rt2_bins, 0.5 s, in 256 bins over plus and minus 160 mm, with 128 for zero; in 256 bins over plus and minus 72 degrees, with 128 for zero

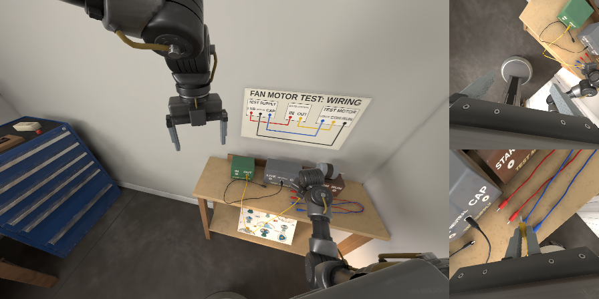R 463 -492 87, 14 -22 -97, -85 -53 0, 11. L 457 -27 525, 0 0 -100, 0 -100 0, 110. Camera 133 -20 771, 74 -17 -65, -22 -98 0

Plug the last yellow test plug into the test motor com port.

0 120 38 120 128 129 159 255 128 128 128 128 128 128 0
